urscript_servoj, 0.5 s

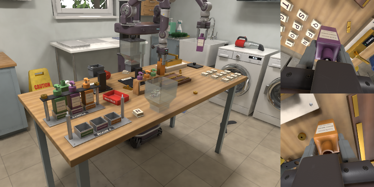R joints -23 42 38 100 0 0 -57, 344 -66 103, 0 0 -100, 98 -18 0, 50. L joints -3 40 10 79 0 50 -62, 540 160 307, 1 0 -100, -91 -41 0, 50. Torso joints 882. Base. Camera 1400 -1280 521, -67 63 -40, 67 74 3
servoj([-0.4100, 0.7363, 0.6553, 1.7385, 0.0049, 0.0082, -0.9896]) # right
rq_move(121) # right
servoj([-0.0585, 0.7061, 0.1789, 1.3843, 0.0048, 0.8650, -1.0905]) # left
rq_move(121) # left
set_torso([0.882])
set_base([0.000, 0.000, 0.0000])

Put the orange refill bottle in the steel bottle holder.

servoj([-0.4098, 0.5572, 0.6504, 1.8339, -0.0019, 0.0972, -0.9821]) # right
rq_move(136) # right
servoj([-0.0587, 0.7009, 0.2043, 1.3737, 0.0048, 0.8549, -1.0903]) # left
rq_move(136) # left
set_torso([0.887])
set_base([0.000, 0.000, 0.0002])
